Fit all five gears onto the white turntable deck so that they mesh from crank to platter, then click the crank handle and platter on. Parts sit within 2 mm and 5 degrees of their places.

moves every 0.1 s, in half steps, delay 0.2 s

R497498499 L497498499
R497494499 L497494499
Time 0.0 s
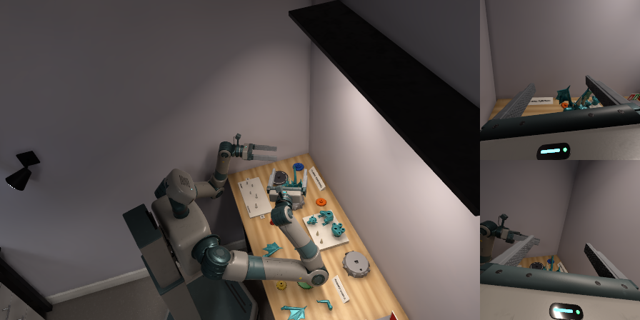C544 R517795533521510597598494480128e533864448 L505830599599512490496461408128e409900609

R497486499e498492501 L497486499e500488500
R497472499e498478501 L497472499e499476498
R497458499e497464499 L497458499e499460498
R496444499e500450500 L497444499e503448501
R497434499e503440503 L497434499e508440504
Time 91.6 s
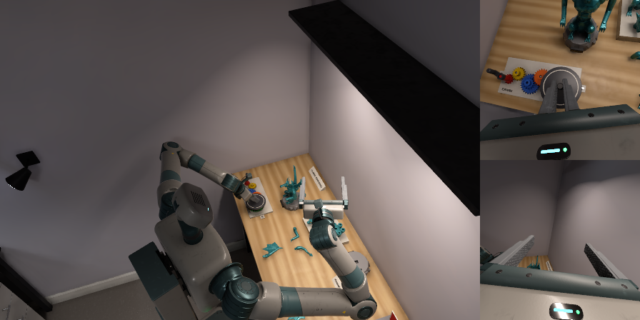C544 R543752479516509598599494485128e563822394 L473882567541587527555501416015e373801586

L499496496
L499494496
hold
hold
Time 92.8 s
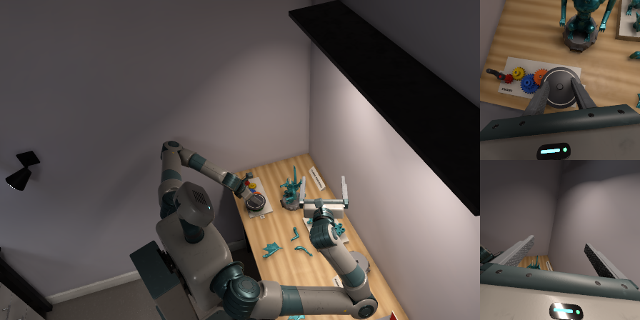C544 R543752479516510598599494485128e563821394 L473881567540588526554500416056e373801586

hold
L499482498
L500450500
L505414503e499464504
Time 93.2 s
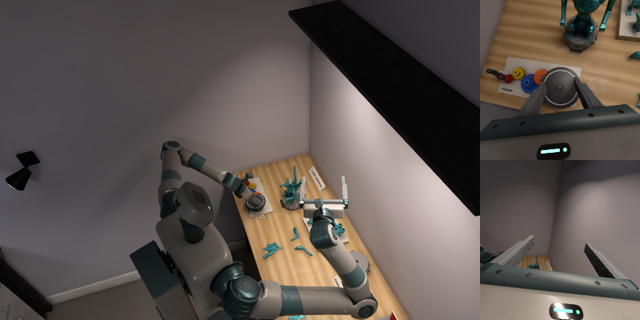C544 R543752479516510598599494485128e563821394 L473881567540588526554500416070e373801586

L513386508e504452507
L523376513e511448509
L534376518e522452509
L536392519e524462509
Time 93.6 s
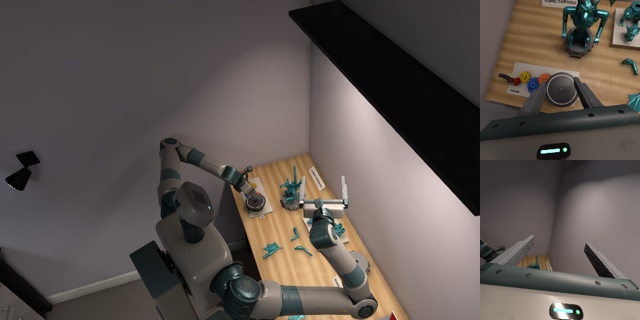C544 R543752479516510598599494485128e563821394 L475868568540588526554500416070e372796586

L534414518e528468508
L526440514
L516464509502500499500
hold
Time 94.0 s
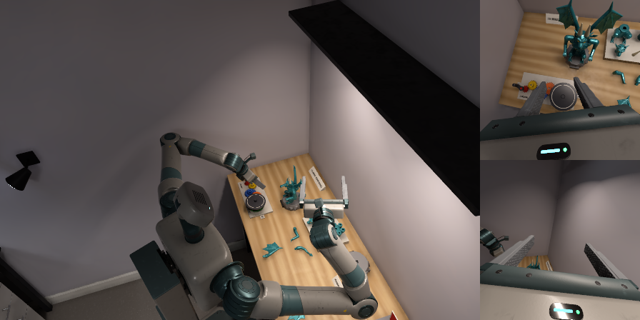C544 R543752479516510598599494485128e563821394 L480852571540588526554500416070e375789588

hold
hold
hold
hold
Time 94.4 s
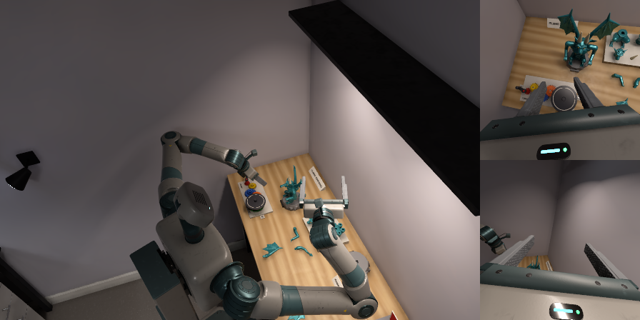C544 R543752479516510598599494485128e563821394 L482849572540588526554500416070e377787588

hold
hold
hold
hold
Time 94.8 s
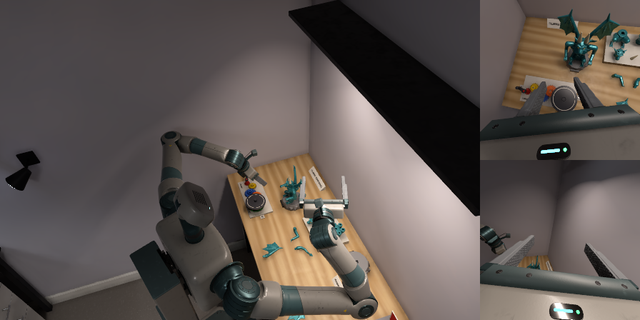C544 R543752479516510598599494485128e563821394 L482849572540588526554501416070e377787588

hold
hold
hold
hold
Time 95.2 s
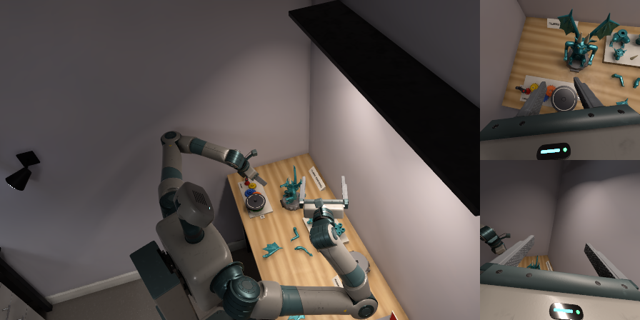C544 R543752479516510598599494485128e563821394 L482849572540588526554501416070e377787588

done
